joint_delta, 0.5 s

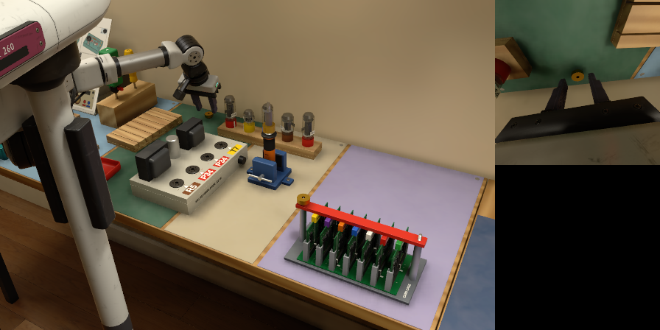R joints -37 80 89 81 114 74 139, 904 -46 41, 35 -2 -94, 9 100 2, 41. Torso joints 641. Base. Camera -398 -576 751, 80 25 -55, 27 -96 -4

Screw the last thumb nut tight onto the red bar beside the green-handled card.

R513485512470511477509500 B500500500
